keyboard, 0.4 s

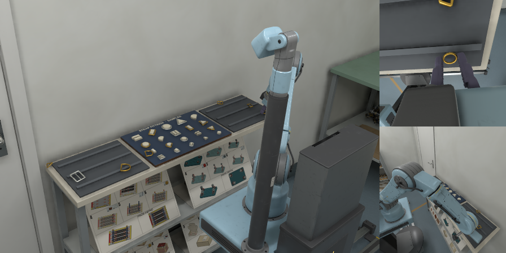R 387 972 1813, -23 93 29, 69 -5 72, 27. Base. Camera 1847, 2 51 86, 100 -3 0

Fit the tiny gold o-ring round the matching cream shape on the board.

> a37 r23 s29 k3 e1 l2 x8
